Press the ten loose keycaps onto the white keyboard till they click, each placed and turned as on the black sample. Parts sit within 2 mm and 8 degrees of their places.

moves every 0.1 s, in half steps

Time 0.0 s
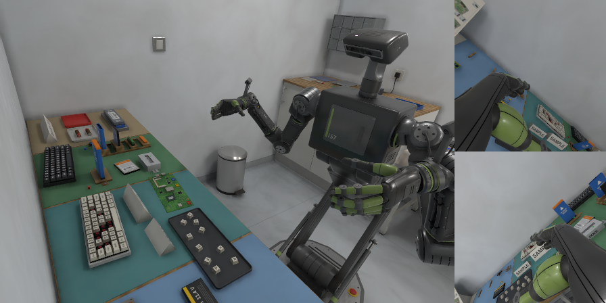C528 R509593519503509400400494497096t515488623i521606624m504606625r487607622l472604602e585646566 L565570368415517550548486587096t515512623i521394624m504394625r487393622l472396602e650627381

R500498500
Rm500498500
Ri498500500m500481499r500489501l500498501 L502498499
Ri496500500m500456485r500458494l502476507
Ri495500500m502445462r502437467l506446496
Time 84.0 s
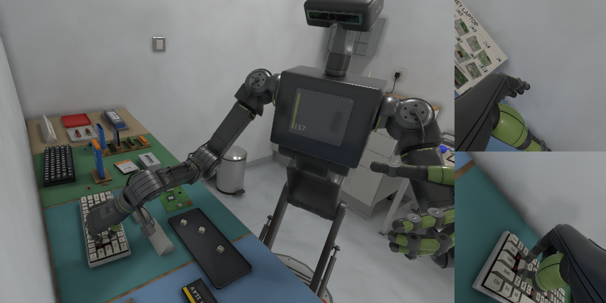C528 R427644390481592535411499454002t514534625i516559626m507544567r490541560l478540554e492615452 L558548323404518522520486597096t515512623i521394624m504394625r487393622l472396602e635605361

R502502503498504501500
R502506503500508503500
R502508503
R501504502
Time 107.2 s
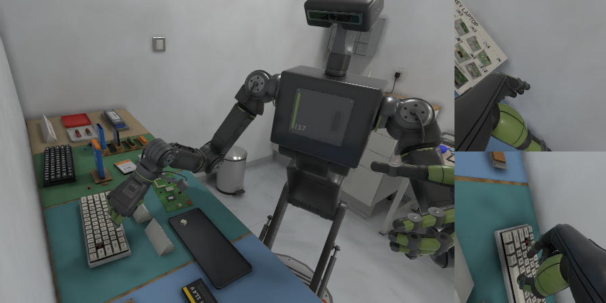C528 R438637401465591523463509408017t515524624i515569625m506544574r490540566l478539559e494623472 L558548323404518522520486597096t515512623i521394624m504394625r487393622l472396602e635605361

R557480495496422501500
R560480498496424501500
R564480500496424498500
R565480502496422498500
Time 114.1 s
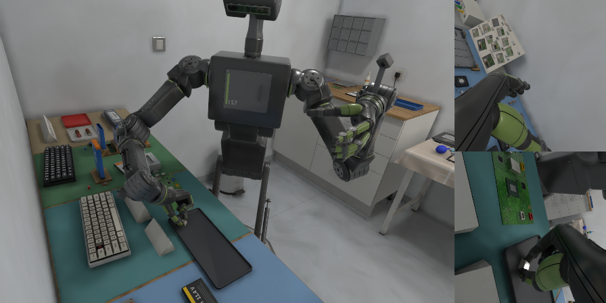C528 R475652420540591487534499594003t514534625i515560626m506544574r490540566l478539559e427600470 L554548380403518483481486597096t515512623i521394624m504394625r487393622l472396602e611605445

R500498503t502506498i501494498m500500498r500500499l501500499
R500488503t502508497i501493497m500500497r500500497l501500497
R498474501500502500500t501506499i501495499
R490466497500520500500t500504499i500496499m500500497r500500497
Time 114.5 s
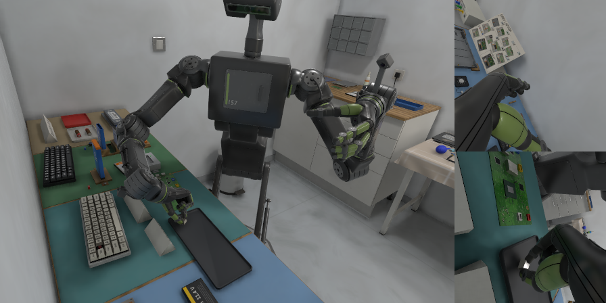C528 R475650420540591487534499594002t515535624i516559625m506544572r491540563l479539557e426599470 L554548380403518483481486597096t515512623i521394624m504394625r487393622l472396602e611605445

R482468494500540500500m500500497r499500498l500501498
R474470490500558500500m500500497r499501498
R470468485500572500500i501496499
R466470483499580498500e450494563
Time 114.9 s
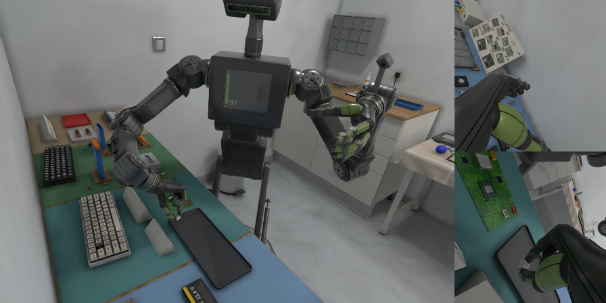C528 R470643416530591472569499572003t515534625i516559625m506544569r490541561l479540555e418599479 L554548380403517483481486597096t515512623i521394624m504394625r487393622l472396602e611605445

R465474482499584498500e451490567
R467480481499586498500
R468484479500588500500t500505498
R468486479502586499500t501507498i501494498m500500499r500501499
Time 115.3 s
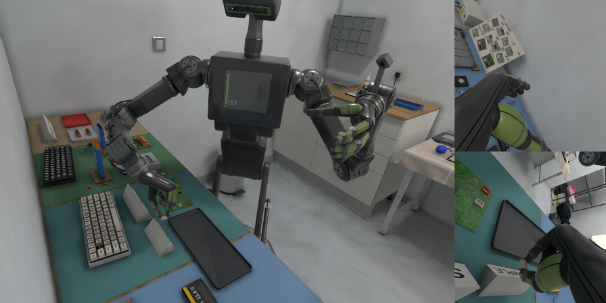C528 R461639411507591459599499515003t514534624i516560626m506544569r490541561l479540555e409597493 L554548380403518483481486597096t515512623i521394624m504394625r487393622l472396602e611605445

R468488477499586498500m500500498r500501498l500500499
R467490475499586498500t501508498i501493498m500500497l500501498
R467492475499588498500r500501498
R469492474500588500500m500500498r500501498
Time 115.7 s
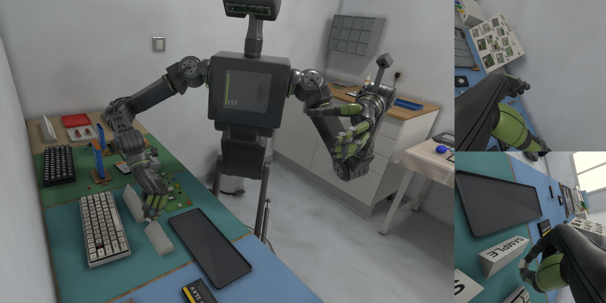C528 R452637405481591463587499452002t515535624i516560625m506544566r490542559l478541553e406596500 L554548380403518483481486597096t515512623i521394624m504394625r487393622l472396602e611605445

R468492472500588500500t501507498
R466494471498588501500
R464494470498588501500
R462494469500588500500
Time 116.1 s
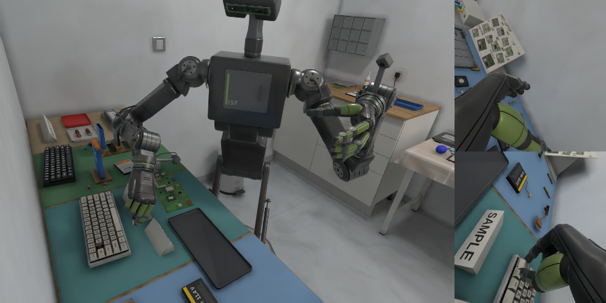C528 R444636400462591481540498408002t515535624i516560626m506544565r490543558l478541553e415605495 L554548380403518483481486597096t515512623i521394624m504394625r487393622l472396602e611605445

R461498470501590502500
R461500470501588502500
R461502470501588502500
R462506472501588502500
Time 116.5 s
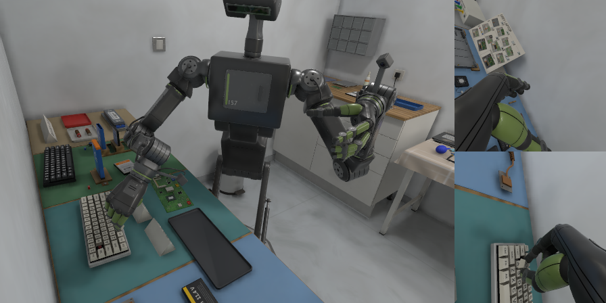C528 R435636394459591509474498404002t515535624i516560626m506544565r490543558l478541553e429611480 L554548380403518483481486597096t515512623i521394624m504394625r487393622l472396602e611605445

R460510473501586502500
R460516473501582502500
R464518477501574502500
R471518482500562500500
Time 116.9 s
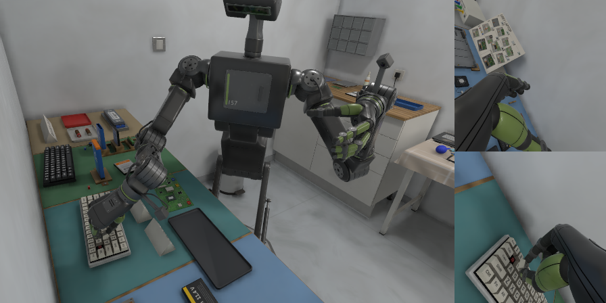C528 R426640388471591531423497436002t515535624i516560626m506544565r490543558l478541553e444607464 L554548380403518483481486597096t515512623i521394624m504394625r487393622l472396602e611605445

R478518489500546500500
R489510496501526502500
Rt501506499i500493498
Rt501505499i500494498
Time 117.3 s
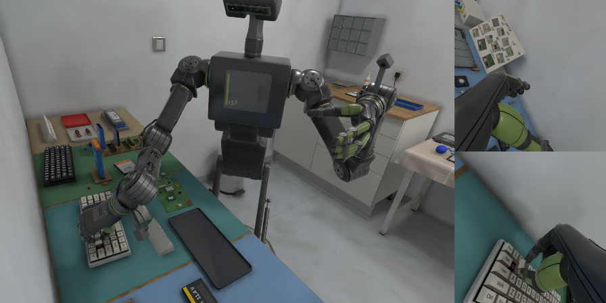C528 R424642387479591537411497455002t515535624i516559626m506544565r490543558l478541553e449602457 L555548380403518483481486597096t515512623i521394624m504394625r487393622l472396602e611605445

Rt501504499i500495499m500500501r500499501
Rm500500502r500499502l501499501
hold
R500504503500498497500m500500502l500499502
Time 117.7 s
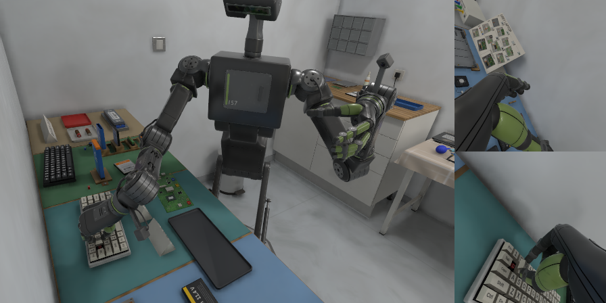C528 R424642387478590537411497455002t515535624i516560626m506544566r490541559l479540554e449602457 L554548380403518483481486597096t515512623i521394624m504394625r487393622l472396602e611606445

R500512500500496497500
R500516500502496499500
R501512502
R500506503
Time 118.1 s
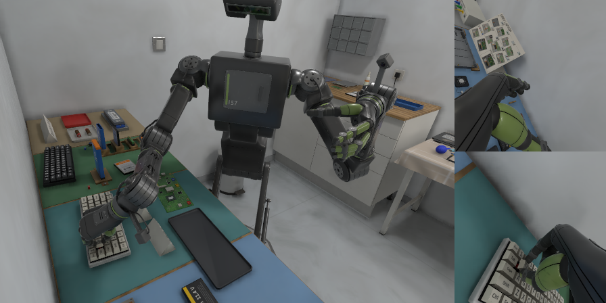C528 R424646387479590537412499453002t515534624i516559626m506544568r490541560l478540555e450602457 L554548380403518483481486597096t515512623i521394624m504394625r487393622l472396602e611605445

R500502503
hold
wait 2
Rt500502499i500498499
Rt501500500i500499500
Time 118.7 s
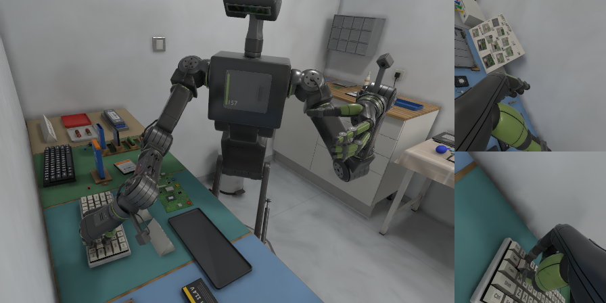C528 R424646387479590537412499453003t515534624i516560626m506544568r490541560l478540555e450602458 L554548380403518483481486597096t515512623i521394624m504394625r487393622l472396602e611605445

Rt500498500i500502500
Rt500496500i499504500
R498494501t500490500i500511500m500500502r500500502l500500501
R500490503499500498500i499509500l501499502
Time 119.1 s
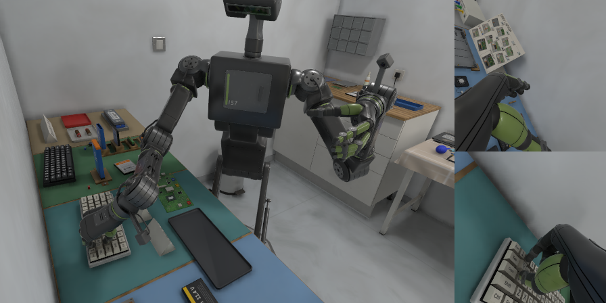C528 R424646387479590537412499453010t515529625i515564626m506544568r490541560l478540555e450602457 L554548380403518483481486597096t515512623i521394624m504394625r487393622l472396602e611606445

R508490507502498493500t500495500m500500502l501499503
R514492512507498487500i500501500m500500502r500500502
R518492513509498485500m500500502r500500502l500500502
R518494513509498485500m500500502r500500502l500500502
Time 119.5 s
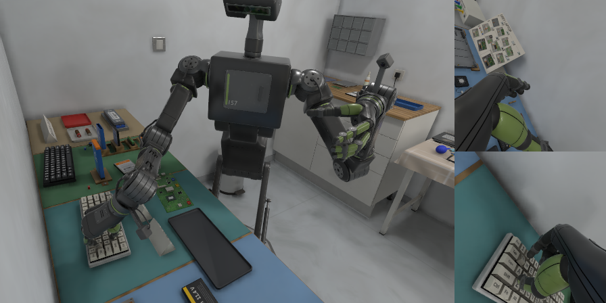C528 R427644388485590540413507452018t515524625i515570626m506544571r490541563l479539558e449602458 L554548380403518483481486597096t515512623i521394624m504394625r487393622l472396602e611605445

R510496510505500491500m500500502r500500502
Rm500500502
Rm500500502r500499501
Rr500499501
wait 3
R498500504
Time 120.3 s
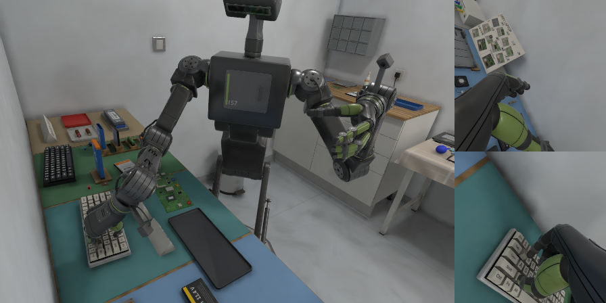C528 R429644389489590542413512452018t515524625i515570626m506544574r490540566l478539559e449602457 L554548380403518483481486597096t515512623i521394624m504394625r487393622l472396602e611605445

hold
hold
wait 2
R498500501
R498502501
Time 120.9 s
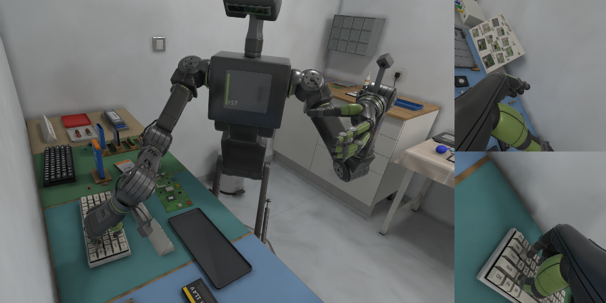C528 R428644389489590542413512452018t515524625i515570626m506544574r490540566l478539559e449602458 L554548380403518483481486597096t515512623i521394624m504394625r487393622l472396602e611605445

R501504502
R502504503
hold
R504500505i500499499
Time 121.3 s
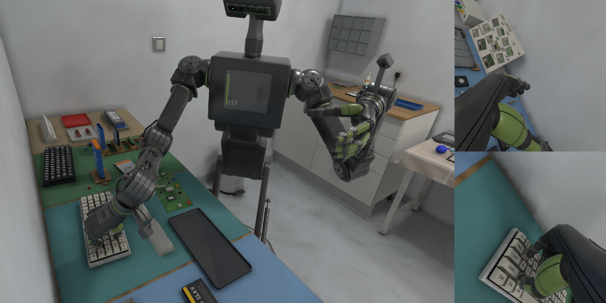C528 R429645389489590542413512452018t515524625i515570626m506544574r490540566l478539559e450602458 L554548380403518483481486597096t515512623i521394624m504394625r487393622l472396602e611605445

R504502505
hold
R501498504
R501494504
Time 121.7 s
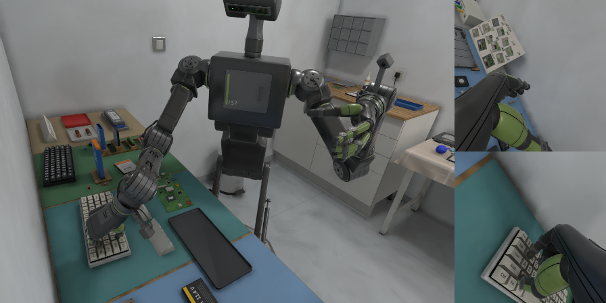C528 R429646390489590542413512452017t515524625i515568625m506544574r490540566l478539559e450603458 L554548380403518483481486597096t515512623i521394624m504394625r487393622l472396602e611605445

R500492503
R496490501
R494490499
R496492501
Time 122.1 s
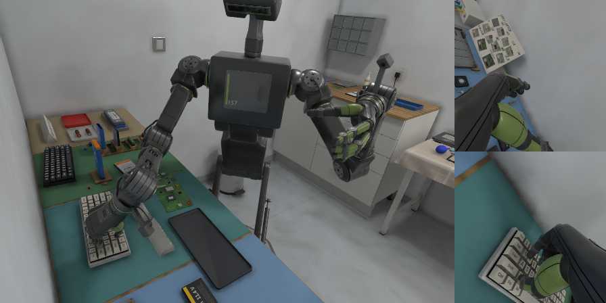C528 R429644389489590542413512452017t515524625i515569625m506544574r490540566l478539559e450602458 L554548380403518483481486597096t515512623i521394624m504394625r487393622l472396602e611605445

R496496501
hold
hold
hold
R500506503
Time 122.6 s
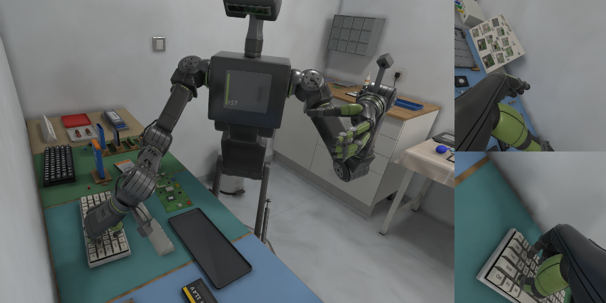C528 R428644389489590542413512452017t515524625i515569625m506544574r490540566l478539559e449602457 L554548380403518483481486597096t515512623i521394624m504394625r487393622l472396602e611605445

R498514504
R498516504
R497518505
R496526508i500502501
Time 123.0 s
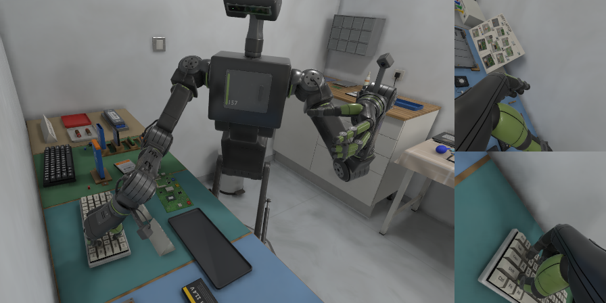C528 R428646389488590541413511452016t515524625i515567624m506544574r490540566l478539559e450603458 L555548381403517483481486597096t515512623i521394624m504394625r487393622l472396602e611605445

R496532511i500503502
R497532510i500505502
R499532511i500507503
hold
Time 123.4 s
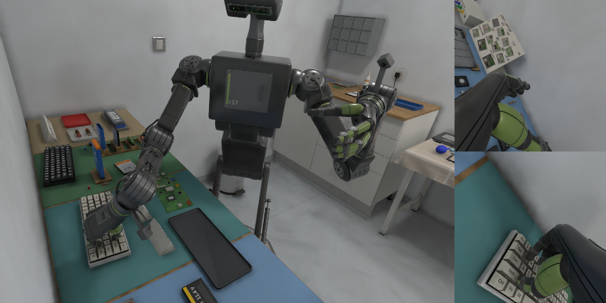C528 R427646389487591540413509451015t515524625i515564624m506544574r490540566l478539559e450603458 L555548381403517483481486597096t515512623i521394624m504394625r487393622l472396602e611605445

Ri500509503
R500526513t500495500i500516502
R503504510t500483500i501531501
R505478509t500481500i501539499
R494456518502492499500i502538497e472502512
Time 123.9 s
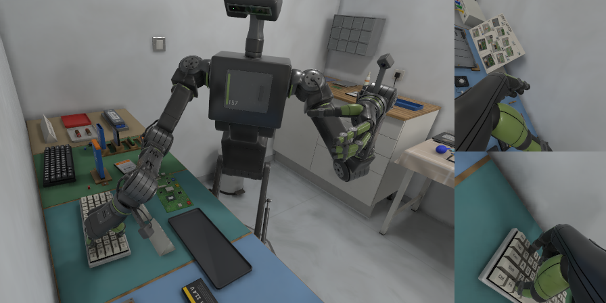C528 R428645390488590542413511452041t515511625i515590626m506544574r490540566l478539559e450603458 L555548380403518483481486597096t515512623i521394624m504394625r487393622l472396602e611606445

R486438534498482501500i500506499
R479432557497470505500i499490501
R472430571495462507500i498486502
R467436580493458508500i499492501
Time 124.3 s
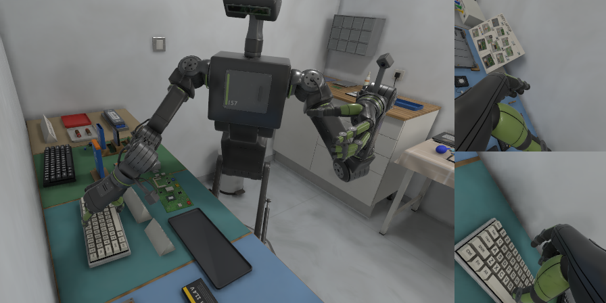C528 R423631400477591535425506434049t515504625i515593625m506544574r490540566l478539559e436608470 L555548380403517483481486597096t515512623i521394624m504394625r487393622l472396602e611606445

R464448580492456506500
R468470569494460505500
R475486556495470504500
R488494533497484502500
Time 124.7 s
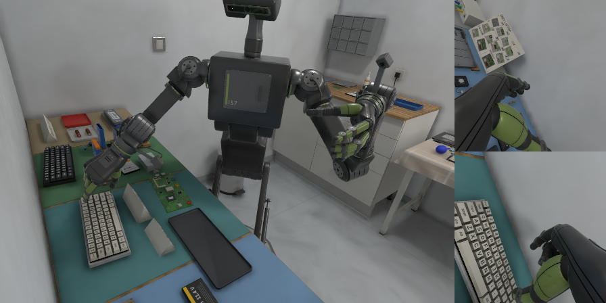C528 R416623414464591521447499415048t515504625i515590626m506544574r490540566l478539559e421610489 L554548380403518483481486597096t515512623i521394624m504394625r487393622l472396602e611606445

hold
R500498500
hold
hold
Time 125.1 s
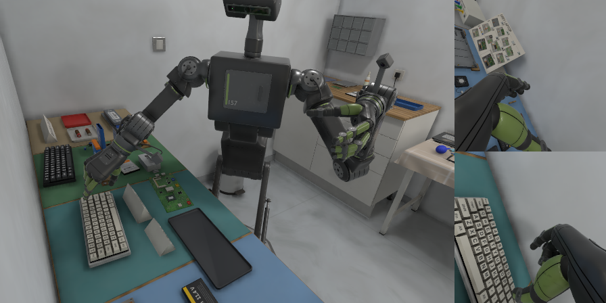C528 R416623415463591520449498414048t515504625i515590626m506544574r490540566l478539559e420610491 L554548380403518483481486597096t515512623i521394624m504394625r487393622l472396602e611605445

R500498503500500500500
hold
hold
hold
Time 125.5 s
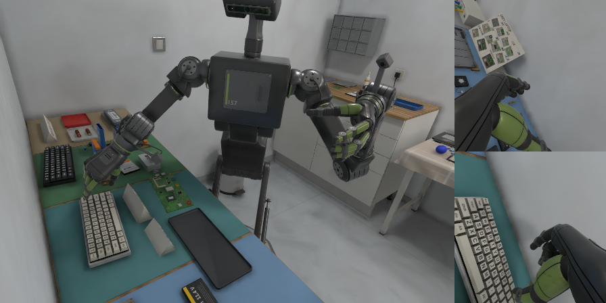C528 R415623415463591520449498414048t515504625i515590626m506544574r490540566l478539559e420610491 L554548380403518483481486597096t515512623i521394624m504394625r487393622l472396602e611606445

hold
hold
hold
hold
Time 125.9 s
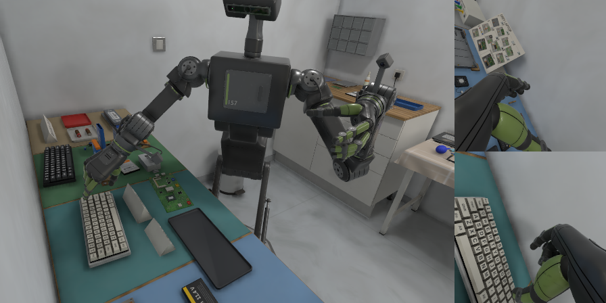C528 R415623415463591520449498414048t515504625i515590626m506544574r490540566l478539559e420610491 L554548380403518483481486597096t515512623i521394624m504394625r487393622l472396602e611606445

hold
hold
hold
hold
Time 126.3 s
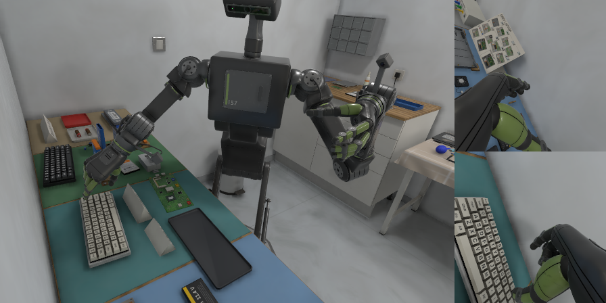C528 R415623415463591520449498414048t515504625i515590626m506544574r490540566l478539559e420610491 L554548380403518483481486597096t515512623i521394624m504394625r487393622l472396602e611606445

done
